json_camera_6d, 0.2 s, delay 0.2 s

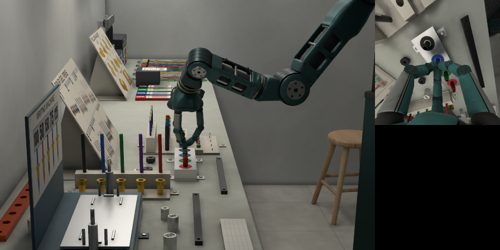R -7 45 1763, -1 97 25, 53 22 -82, 2, tips 0 -9 152, 9 5 152, -8 5 152. Base. Camera 564, 1 -97 -25
{"arm": {"position": [-0.007, 0.045, 1.763], "rotation": [0.850, -0.124, 0.513, 0.527, 0.220, -0.821], "gripper": 0.002, "thumb": [0.000, -0.009, 0.152], "index": [0.009, 0.005, 0.152], "middle": [-0.008, 0.005, 0.152]}, "base": [0.000, 0.000, 0.000]}

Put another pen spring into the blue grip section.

{"arm": {"position": [-0.008, 0.044, 1.761], "rotation": [0.850, -0.125, 0.512, 0.527, 0.220, -0.821], "gripper": 0.000, "thumb": [0.000, -0.006, 0.151], "index": [0.005, 0.004, 0.150], "middle": [-0.005, 0.002, 0.150]}, "base": [0.000, 0.000, 0.000]}
